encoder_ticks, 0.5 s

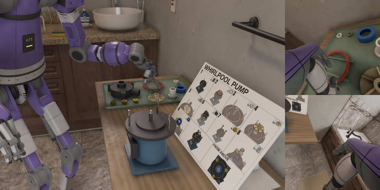R joints 17 28 25 131 36 -94 1, 392 -344 222, 0 0 -100, 100 0 0, 96, tips 15 -12 123, 21 106 124, 4 106 125, -13 107 122. L joints 8 18 21 106 -15 -89 74, 303 482 44, 0 0 -100, 0 -100 0, 15, tips 17 -26 106, 17 -69 108, 6 -43 74, -10 -40 66. Torso joints 468. Base. Camera 921 -576 596, -47 76 -45, 85 53 1
2237,2362,2327,3533,2462,974,2062,96,15,-12,123,21,106,124,4,106,125,-13,107,122,2141,2249,2282,3251,1879,1040,2890,15,17,-26,106,17,-69,108,6,-43,74,-10,-40,66,468,0,0,2048

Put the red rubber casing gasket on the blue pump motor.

2237,2362,2327,3533,2462,974,2062,96,15,-12,123,21,106,124,4,106,125,-13,107,122,2147,2238,2271,3213,1864,1074,2906,15,17,-26,106,17,-69,107,6,-43,74,-10,-39,66,468,0,0,2048
